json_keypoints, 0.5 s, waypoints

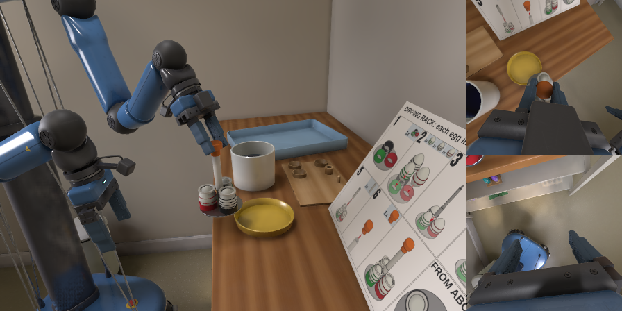R 534 -13 97, 13 14 -98, 69 -73 -1, 94. L 616 216 221, 53 0 -85, 0 -100 0, 32. Base. Camera 1083 -223 463, -63 67 -39, 75 66 -7
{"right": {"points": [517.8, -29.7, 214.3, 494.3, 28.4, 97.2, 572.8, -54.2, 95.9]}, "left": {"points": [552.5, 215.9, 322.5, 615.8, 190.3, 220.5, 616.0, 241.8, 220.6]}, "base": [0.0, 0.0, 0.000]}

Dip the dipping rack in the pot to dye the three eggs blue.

{"right": {"points": [517.5, -30.0, 214.5, 494.0, 28.2, 97.4, 572.5, -54.4, 96.1]}, "left": {"points": [551.9, 215.5, 323.5, 615.4, 205.4, 221.7, 615.4, 225.9, 221.7]}, "base": [-79.5, -49.5, -0.002]}
